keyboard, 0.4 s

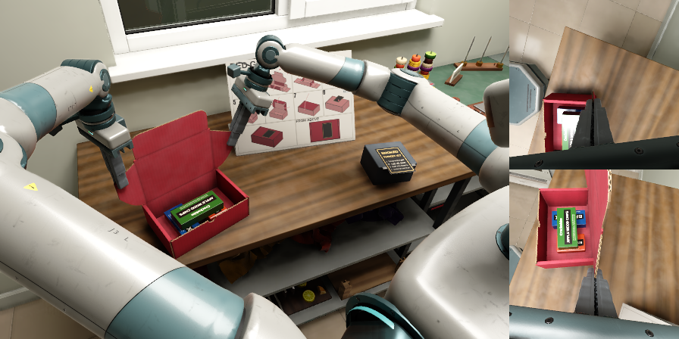R -67 592 782, -40 90 -19, -43 -1 90, 2. L -313 566 592, -1 100 0, -77 -1 64, 2. Base. Camera 751, 0 67 74, 100 0 0

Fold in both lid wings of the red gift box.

R> d4 f2 s23 i1 e22 j1 x2 L> d17 f1 s9 i2 q22 x2
